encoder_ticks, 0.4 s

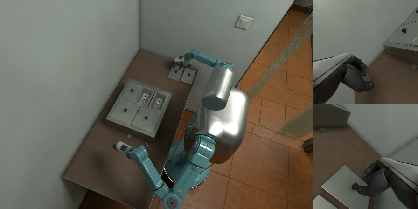R joints -18 58 24 92 69 -51 -13, 392 -562 83, 0 1 -100, 100 0 0, 30, tips 15 25 124, 21 69 125, 4 70 125. L joints 17 58 -9 123 44 -65 27, 491 332 208, 20 -3 -98, -97 14 -20, 28, tips 15 -25 125, 22 -69 125, 4 -69 126. Torso joints 333. Base. Camera 227 656 1426, 12 -50 -86, -93 -35 7
1840,2706,2322,3097,2835,1464,1895,30,15,25,124,21,69,125,4,70,125,2240,2712,1947,3443,2544,1312,2358,28,15,-25,125,22,-69,125,4,-69,126,333,0,0,2048

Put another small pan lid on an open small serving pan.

1857,2693,2291,3069,2831,1488,1873,30,15,24,124,21,69,125,4,69,125,2240,2712,1947,3443,2544,1311,2358,29,15,-25,125,22,-69,125,5,-69,125,333,0,0,2048
